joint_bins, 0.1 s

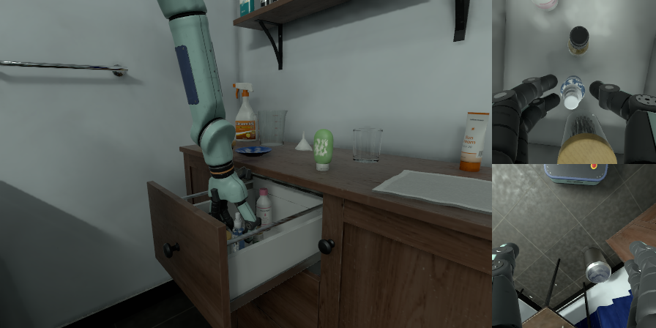R joints -30 33 3 94 -42 77 -68, 532 7 498, 0 0 -100, 0 100 0, 152, tips 0 -92 177, 15 90 178, -15 90 178. L joints 55 50 -11 101 -9 -2 95, 344 709 67, 14 20 -97, 82 -57 0, 44, tips 0 34 177, 15 -33 179, -15 -32 178. Torso joints 524. Camera 462 53 403, -13 97 -22, 99 13 -3

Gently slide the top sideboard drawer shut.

128 128 128 128 128 128 128 255 128 128 128 128 128 128 128 128 128 127 121 127 132 128 131 127 74 128 128 128 128 128 128 128 128 128 128
